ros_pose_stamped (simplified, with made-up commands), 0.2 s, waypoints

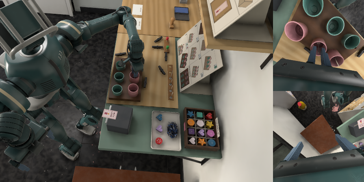R 357 -322 316, 0 0 -100, 0 100 0, 110. L 400 278 97, 0 0 -100, -77 64 0, 16. Base. Camera 719 -362 1031, -23 49 -84, 88 48 4
right_pose: {position: {x: 0.3566, y: -0.3223, z: 0.3164}, orientation: {x: 0.001, y: -1.000, z: 0.000, w: 0.001}}
right_gripper: {position: 0.1100}
left_pose: {position: {x: 0.4003, y: 0.2778, z: 0.0965}, orientation: {x: 0.423, y: -0.906, z: 0.002, w: 0.002}}
left_gripper: {position: 0.0163}
base: {forward: 0.0000, left: 0.0000, turn_left: 0.000}

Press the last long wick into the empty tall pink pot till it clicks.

right_pose: {position: {x: 0.3564, y: -0.3224, z: 0.3166}, orientation: {x: 0.001, y: -1.000, z: 0.000, w: 0.000}}
left_pose: {position: {x: 0.4001, y: 0.2777, z: 0.0971}, orientation: {x: 0.423, y: -0.906, z: 0.000, w: -0.003}}
left_gripper: {position: 0.0172}
base: {forward: -0.0001, left: -0.0007, turn_left: 0.000}
